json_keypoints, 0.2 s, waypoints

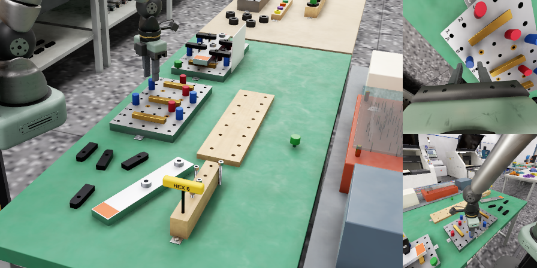R 388 -180 892, 0 -1 -100, -17 -98 1, 35. Base. Camera -693 -1235 1547, 68 53 -50, 63 -78 3
{"arm": {"points": [387.8, -178.6, 1012.3, 392.6, -153.2, 892.0, 383.0, -207.2, 892.7]}, "base": [0.0, 0.0, 0.000]}

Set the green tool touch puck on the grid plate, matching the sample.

{"arm": {"points": [387.0, -193.4, 1031.3, 393.8, -168.2, 911.0, 383.3, -221.9, 911.6]}, "base": [-0.2, 0.0, 0.000]}
